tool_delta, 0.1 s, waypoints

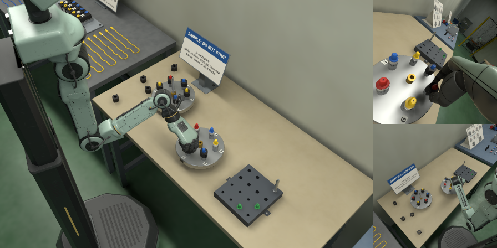R 4 1349 1038, 1 100 0, 71 -1 -71, 14, tips 14 33 148, 20 77 150, 8 53 76, -13 52 67. Base. Camera 2328, 0 75 66, 100 0 0

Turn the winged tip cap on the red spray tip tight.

R500500500500500501487t504507499i502493498m500500500r500499501 B500500501
